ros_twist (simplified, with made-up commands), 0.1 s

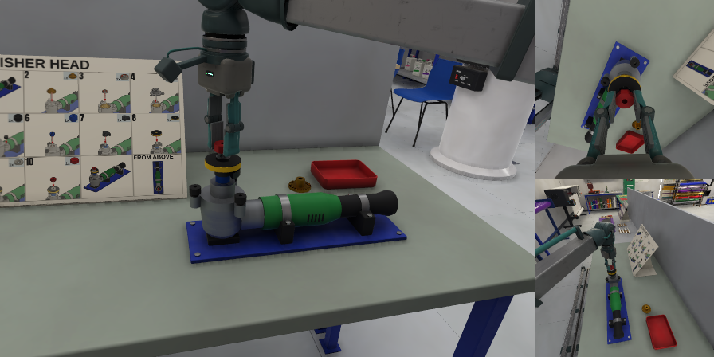R 762 -562 190, 0 0 -100, 50 -86 0, 27. Base. Camera 846 -4 403, -25 -86 -44, -97 25 7

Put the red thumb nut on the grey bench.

twist: {linear: {x: 0.000, y: 0.000, z: 0.000}, angular: {x: -0.03, y: -0.03, z: 2.05}}
gripper: {position: 0.023}
cmd_vel: {linear: {x: 0.000, y: 0.000}, angular: {z: 0.00}}
